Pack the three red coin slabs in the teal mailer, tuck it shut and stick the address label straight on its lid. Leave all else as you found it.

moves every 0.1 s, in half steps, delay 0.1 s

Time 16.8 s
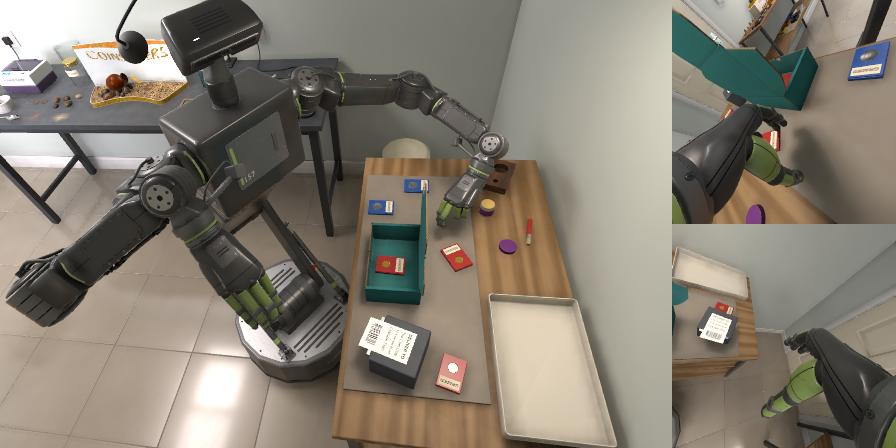C550 R452646338500600499574500433096t515488623i521606624m504606625r487607622l472604602e367634334 L562724438497600493576506564076t515499624i524408626m507407625r490460565l478461559e536665513

L491518394508514494500e512508378
L491522425506512497500e501504407
L493520458503508497500
L495514485
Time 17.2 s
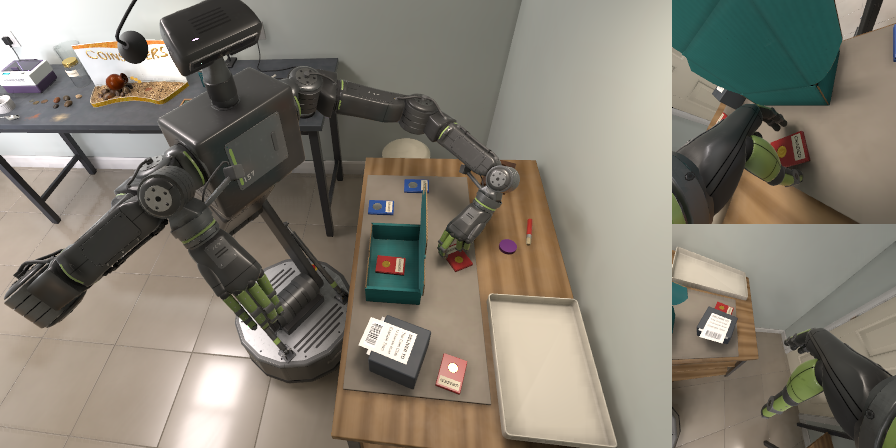C550 R452647338500600499574500433096t515488623i521606624m504606625r487607622l472604602e367633334 L561729418499600500583501556076t515499624i524408626m507407625r490460565l478461559e539667487

hold
L499498501
L499498501
hold
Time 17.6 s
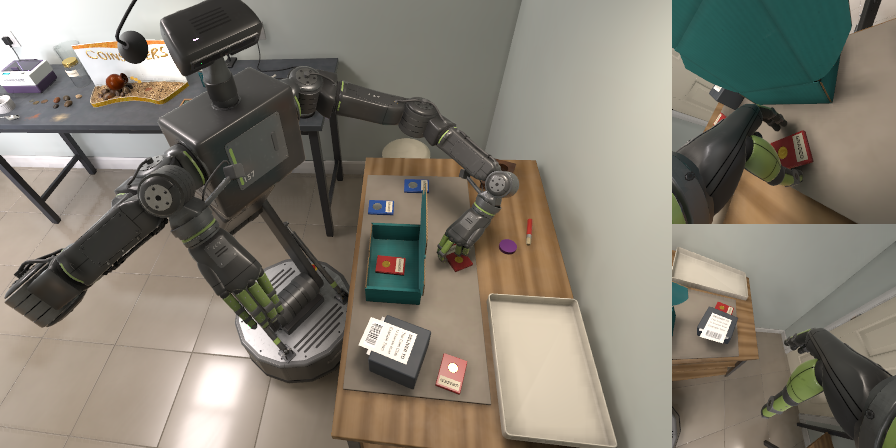C550 R452646338500600499574500433096t515488623i521606624m504606625r487607622l472604602e367633334 L561730417500600500583500556076t515499624i524408626m507407625r490460565l478461559e538668484

L499508501
L499518501
L497522503
L497520503
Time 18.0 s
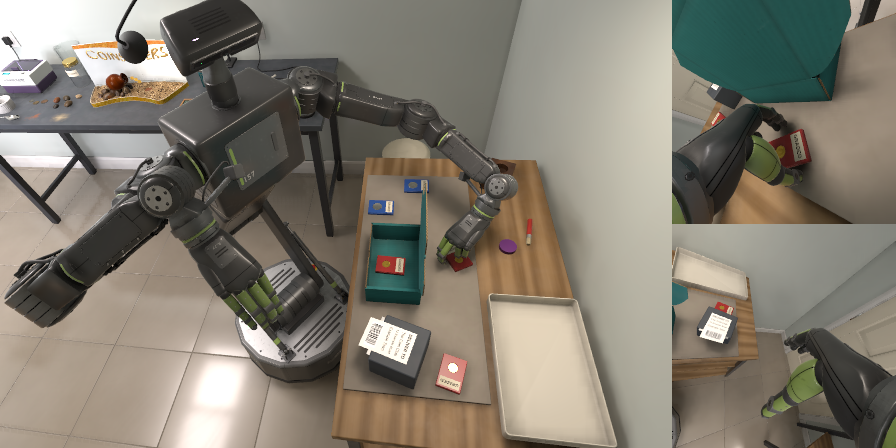C550 R452646338500600499574500433096t515488623i521606624m504606625r487607622l472604602e367634334 L561733417500600500583500556076t515499624i524408626m507407625r490460565l478461559e538669484

L499512501
hold
hold
hold
Lt500489500i500510500m499511500
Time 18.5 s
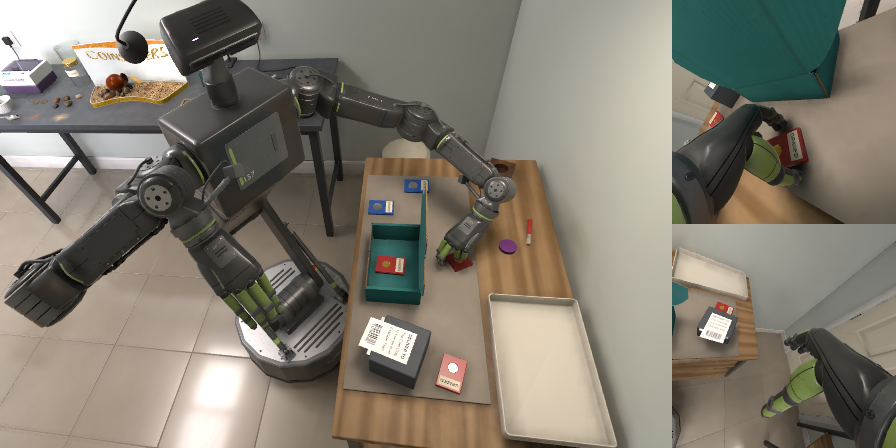C550 R451646338500600499574500433096t515488623i521606624m504606625r487607622l472604602e367634334 L561735417500600499583501556076t515499624i524408626m507408625r490460565l478461559e537671483

Lt500488500i500511500m499512500
Lt500488500i500511500m499512500
Lt500489500i500511500m500512500
Lt500495500i500505500m500501500
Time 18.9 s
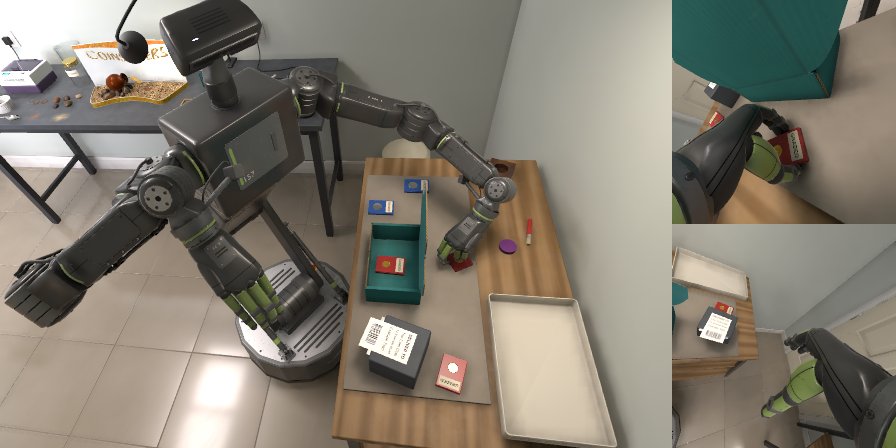C550 R451646338500600499574500433096t515488623i521606624m504606625r487607622l472604602e367634334 L561735417500600499583500556057t515490624i524417626m506418625r490460565l478461559e537671483

Lt500502500i500505500m500499500
Lt500498500i500502500m500502500
Lt500492499i499505499m500506499r500500499l501500499
Lt500484498i499508498m500509498r500500497l501500497
Lt501482498i499509499m500510498
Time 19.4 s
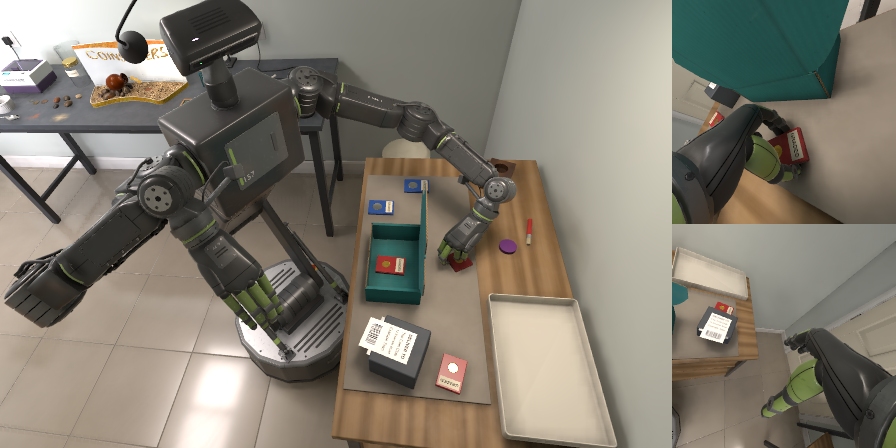C550 R451646338500600499574500433096t515488623i521606624m504606625r487607622l472604602e367634334 L561735416500600499583501556054t515489624i524422625m506419625r491460565l479461559e537671483

L499494510500498500500t501481498i499509499m500510498r500500497l501500497
L499478521500494500500r500500497l501500498
L500466547497490500500l500500498
L499468582494484503500r499500497l500500498
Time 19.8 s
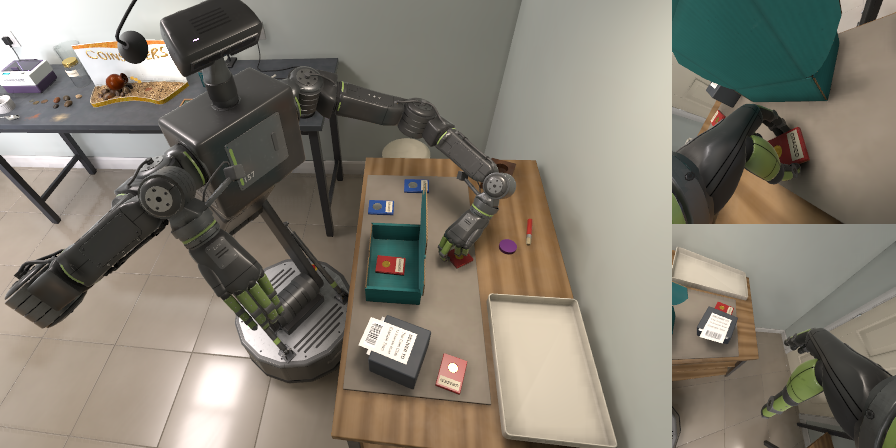C550 R452646338500600500574500433096t515488623i521606624m504606625r487607622l472604602e367634334 L561733419500600499581500558052t515488624i523423625m506420625r491460561l479461555e538670486

L492476609493480504500e488478630
L484480623492478503500r500499497l500499498
L473482624492474503500
L456482615492472503500
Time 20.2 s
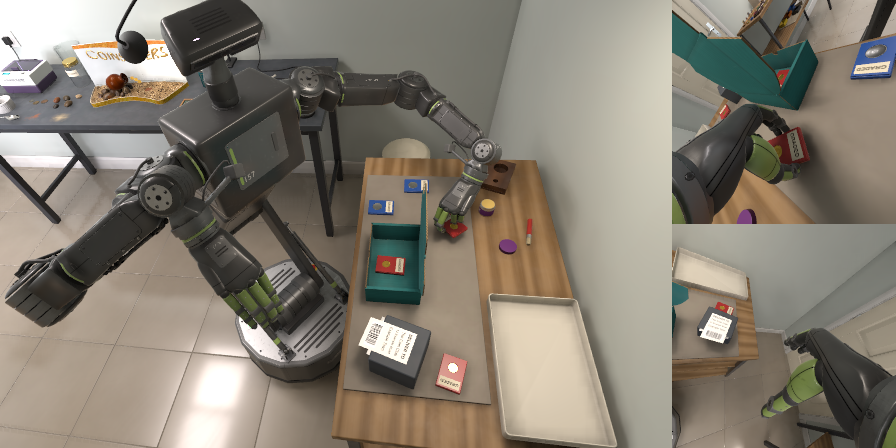C550 R452646338500600499574500433096t515488623i521606624m504606625r487607622l472604602e367634334 L559728444499600494571505570052t516488624i523423625m506420625r490460558l479460553e536665514

L437476597493474502500i500509499r499499499l500499499
L421466571494474500500
L410460539497474500500
L400454503499472501500t500481498r500498499l500499499
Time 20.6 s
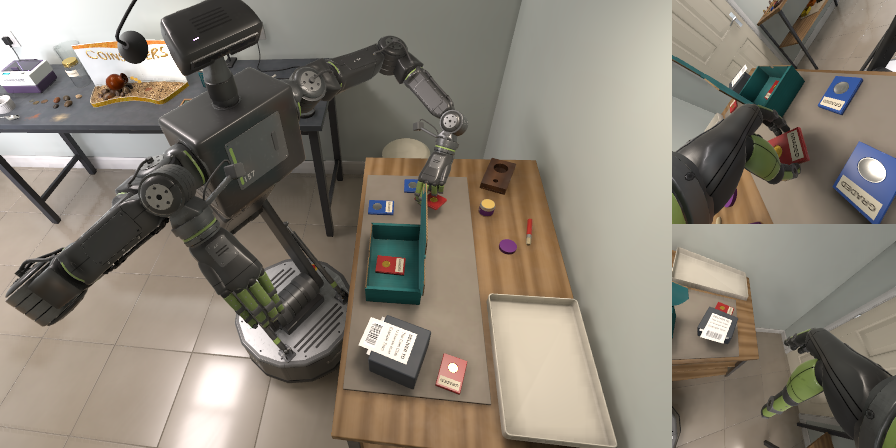C550 R452646338500600499574500433096t515488623i521606624m504606625r487607622l472604602e367634334 L545722462501599489554509583052t516488624i524423625m506420625r490459557l478459552e523653541

L402454469500474500500
L410456441503476500500
L423464421504476501500
L442478408506476503500
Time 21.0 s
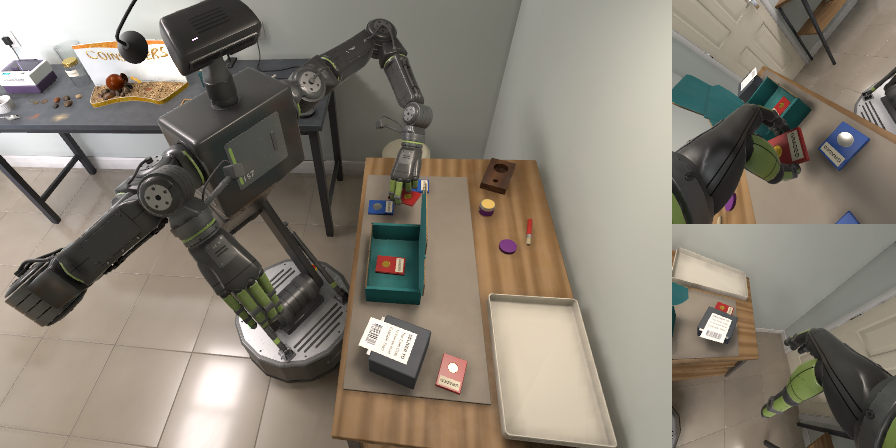C550 R451646338500600499574500433096t515488623i521606624m504606625r487607622l472604602e367634334 L524713454503600491537507593052t515488624i524423625m506420625r490457556l478458551e516643549

L457490398507476504500
L471500386507476504500e569582400
L482508380507476504500
L491514383506482503500
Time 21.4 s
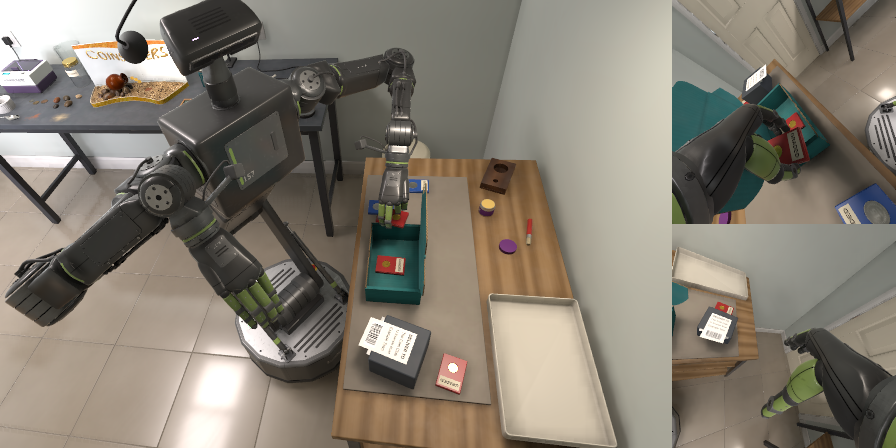C550 R452646338500600499574500433096t515488623i521606624m504606625r487607622l472604602e367634334 L515712431502600497521503598052t515488624i524423625m506420625r490457556l478458551e528658534

L494518394503486503500
L494516422501492501500
L496510452500496500500
L500504480
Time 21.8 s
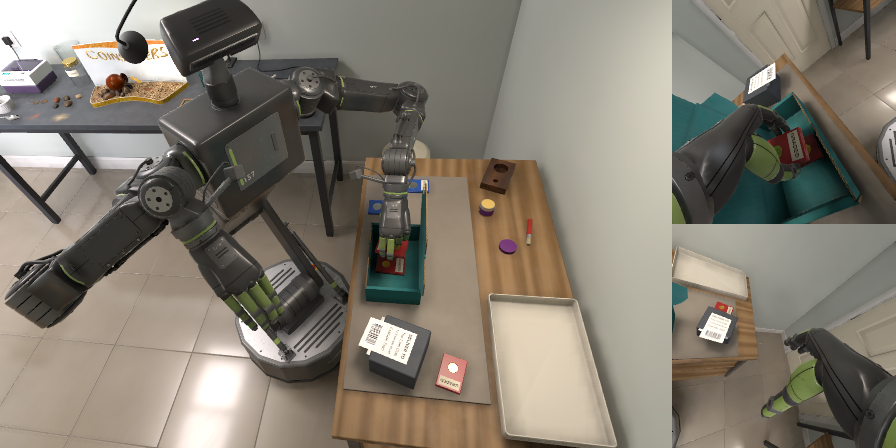C550 R452647337500600499574500433096t515488623i521606624m504606625r487607622l472604602e367634334 L514716410500600500512500599052t515488624i524423625m506420625r490457556l478458551e535671509

L500500497
hold
hold
L501520501
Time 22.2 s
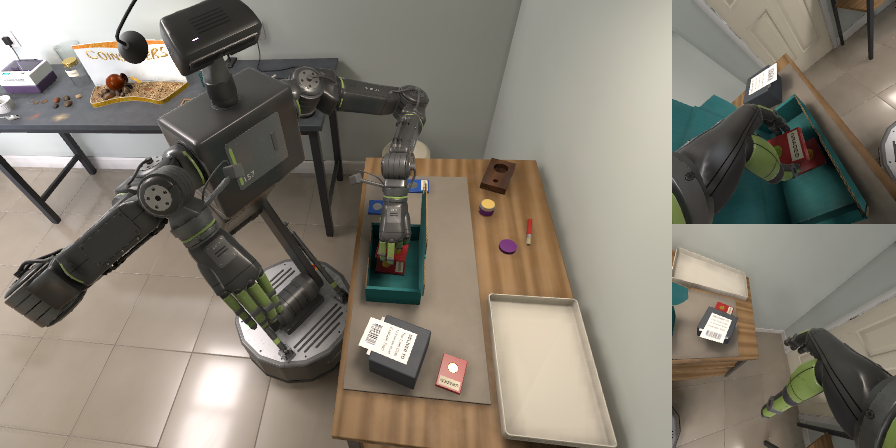C550 R451646338500600499574500433096t515488623i521606624m504606625r487607622l472604602e367634334 L514716409500600500512500599052t515488624i524423625m506420625r490457556l478458551e536672506

L500540500
L499554501t502481498
L500560503
L499548501
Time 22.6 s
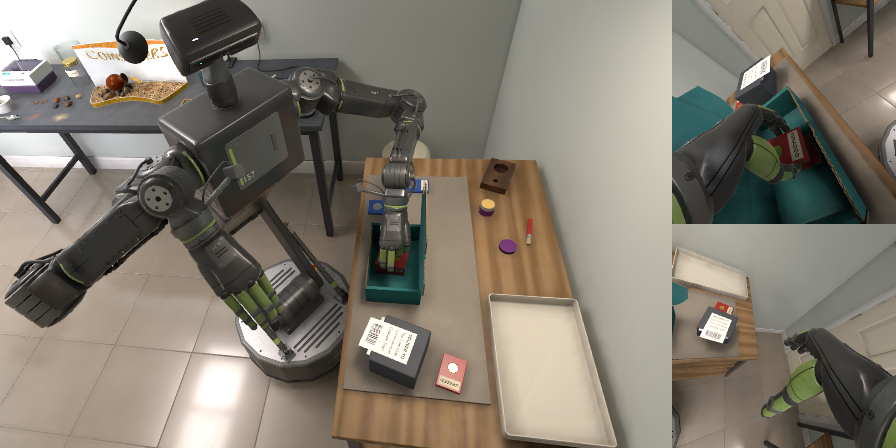C550 R452646338500600499574500433096t515488623i521606624m504606625r487607622l472604602e367634334 L514726409500600500512500599052t516488625i524423625m506420625r490457556l478458551e534676506

L499528501
L499510501
hold
hold
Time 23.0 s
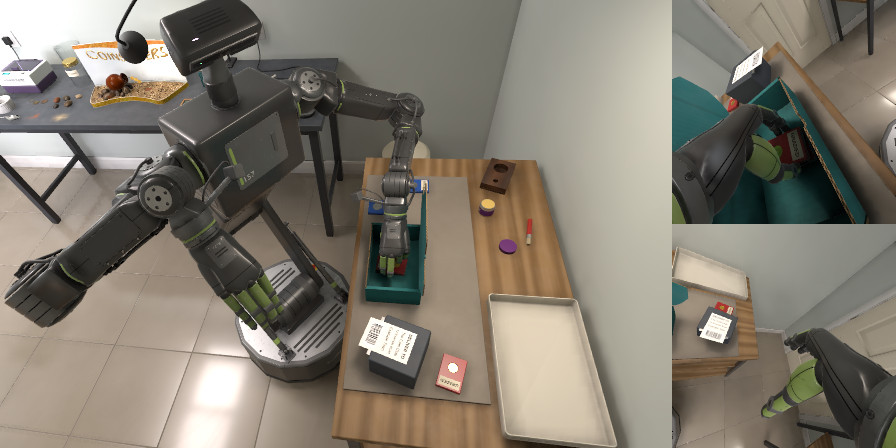C550 R452646338500600499574500433096t515488623i521606624m504606625r487607622l472604602e367634334 L514732408500600500512500599052t516488625i524423625m506420625r490457556l478458551e533679506

Lt500486498i499507499m500507499
L500492503t500495500i500502500m500502500
L500480503t500501500i500499500m500499500
L500468503t500503500i500497500m500497500
L497464506t500505500i500495500m500495500
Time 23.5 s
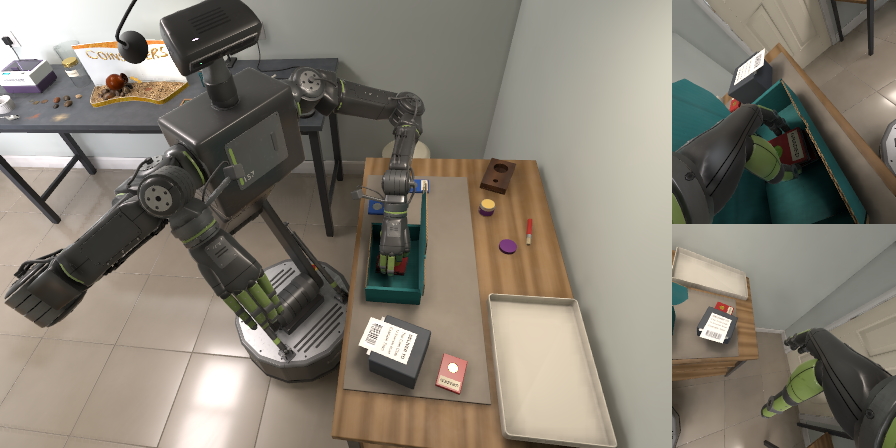C550 R452646338500600499574500433096t515488623i521606624m504606625r487607622l472604602e367634334 L514729409500600500512500599055t516490625i524422626m506419625r490457556l478458551e533678506

L496468510t500512500i500485500m500488500r500502504l501502502
L498472517t499508500i500488500m500491500r500501504l501503504
L499470521r500502507l500501504
L500456523t499500500l500501503
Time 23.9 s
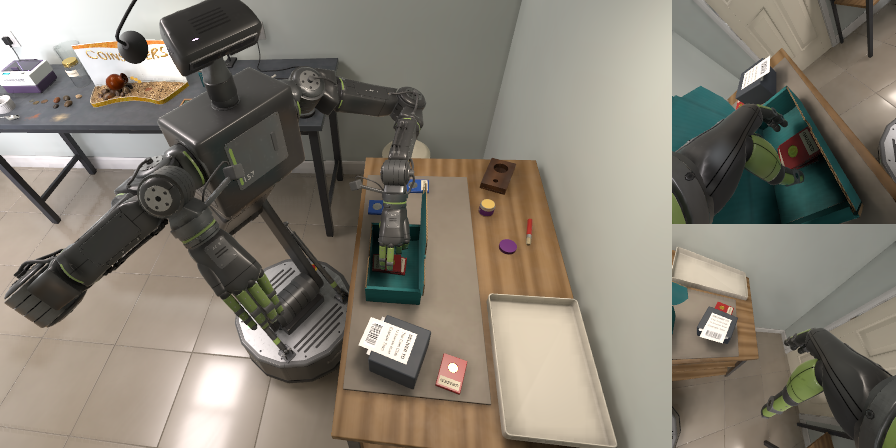C550 R452646338500600499574500433096t515488623i521606624m504606625r487607622l472604602e367634334 L514722411500600500512500599076t516500625i524408626m506408625r490459560l479460554e534675508

L499444521t500499500r500500503
L499450518t500499500r500500502l500500502
L497464514r500500502l500500502
L499480507r500500502
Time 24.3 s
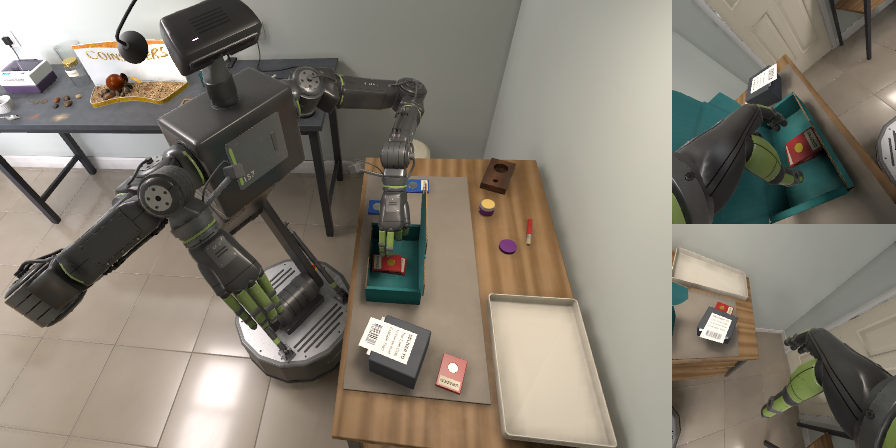C550 R452646338500600499574500433096t515488623i521606624m504606625r487607622l472604602e367634334 L514712415500600500512500599076t515499625i524408626m506408625r490459564l478461557e535670512

Ll501500502
Lr500500501
hold
Ll500500501
B500499501
L500498500 B500499503
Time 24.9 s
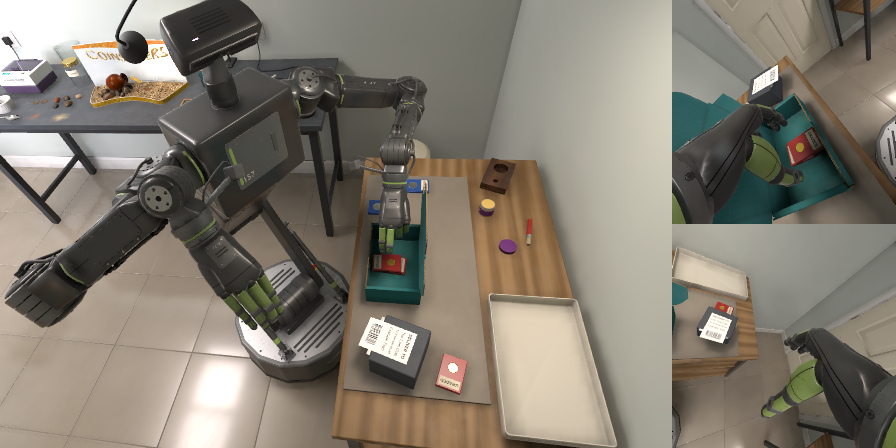C550 R452646338500600499574500433096t515488623i521606624m504606625r487607622l472604602e367634334 L514711415500600500512500599076t515499625i524408626m506408625r490459566l479461559e535669513

L501498499500502500500 B499498505
L503498497500504500500 B499496506
L501498496500504500500 B499495508
L501498493500504500500 B499495510
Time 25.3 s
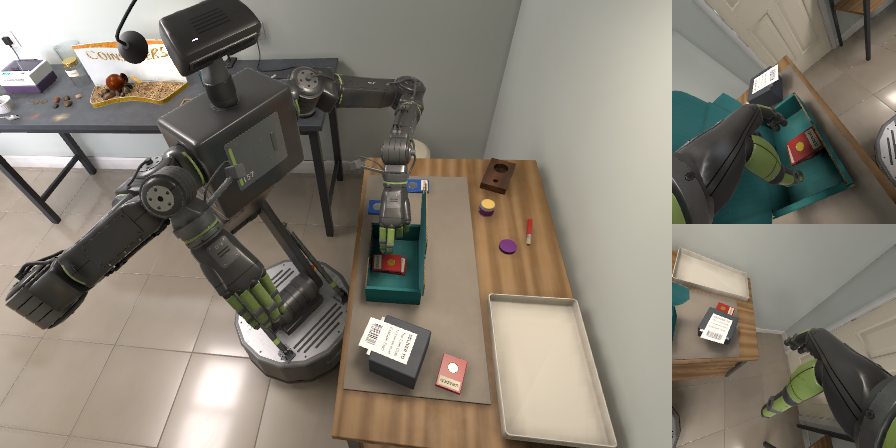C550 R452646338500600499575500434096t515488623i521606624m504606625r487607622l472604602e368634332 L514711416500600500512500599076t515499625i524408626m506408625r490460566l479461560e534669513

L503500491500504500500 B498494512
L504498493500506500500 B498492513
L505498491500506500500 B498492515
L504498487500506500500 B498491516
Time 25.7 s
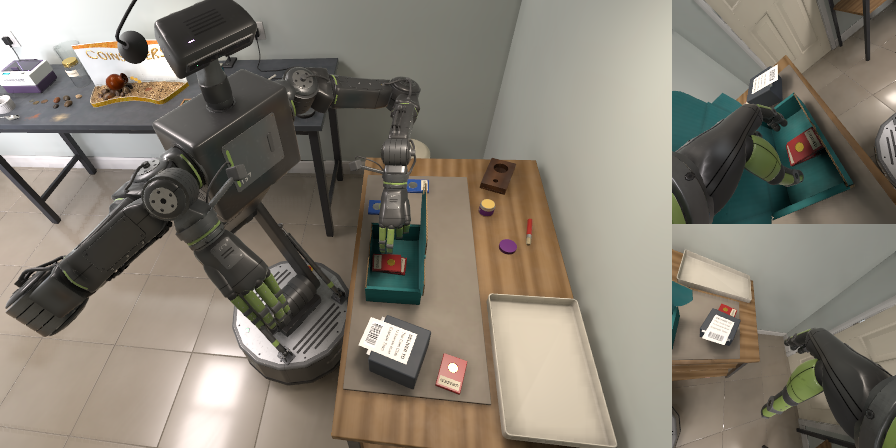C550 R454646337500600499577500437096t515488623i521606624m504606625r487607622l472604602e370634329 L514711416500600500512500599076t515499625i524408626m506408625r490460566l479461560e530669513

L504498487500506500500 B497490517
L505498489500508500500 B497490519
L505498489499508499500 B497489520
L507498487499508499500 B497488521
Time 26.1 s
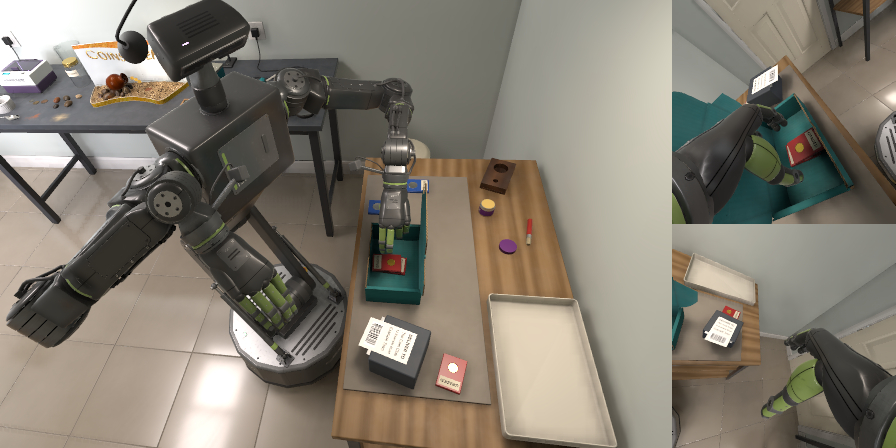C550 R457646337500600499581500441096t515488623i521606624m504606625r487607622l472604602e373634324 L514711415499600500512500599076t515499625i524408626m506408625r490460566l479461560e524670514

L505498486500508500500 B497488521
L507498484500510500500 B497488522
L508498486500510500500 B497488523
L508498486500508500500 B497487524
